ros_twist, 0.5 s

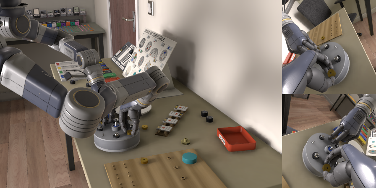R 467 -45 64, 0 -1 -100, -49 87 0, 16, tips 15 31 123, 24 63 125, 7 61 124, -10 40 59, -21 40 53. L 383 59 64, 0 1 -100, -47 88 1, 15, tips 15 -32 123, 24 -63 125, 6 -62 124, -10 -40 59, -21 -40 53. Base. Camera 344 -1062 596, 15 92 -36, 99 -17 -2

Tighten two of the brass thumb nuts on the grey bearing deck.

right_twist: {linear: {x: -0.001, y: -0.002, z: -0.001}, angular: {x: 0.00, y: 0.00, z: -1.56}}
right_gripper: {position: 0.001}
right_thumb: {thumb_x: 0.001, thumb_y: 0.000, thumb_z: 0.000}
right_index: {index_x: 0.000, index_y: 0.000, index_z: 0.000}
right_middle: {middle_x: -0.002, middle_y: -0.001, middle_z: 0.000}
right_ring: {ring_x: 0.001, ring_y: 0.005, ring_z: -0.004}
right_little: {little_x: -0.001, little_y: 0.002, little_z: -0.003}
left_twist: {linear: {x: 0.003, y: -0.004, z: 0.002}, angular: {x: 0.00, y: -0.01, z: -1.59}}
left_gripper: {position: 0.000}
left_thumb: {thumb_x: 0.000, thumb_y: 0.001, thumb_z: 0.002}
left_index: {index_x: 0.000, index_y: 0.000, index_z: 0.000}
left_middle: {middle_x: 0.000, middle_y: -0.001, middle_z: 0.002}
left_ring: {ring_x: 0.000, ring_y: -0.002, ring_z: -0.005}
left_little: {little_x: -0.001, little_y: -0.001, little_z: -0.002}
cmd_vel: {linear: {x: 0.000, y: 0.000}, angular: {z: 0.000}}
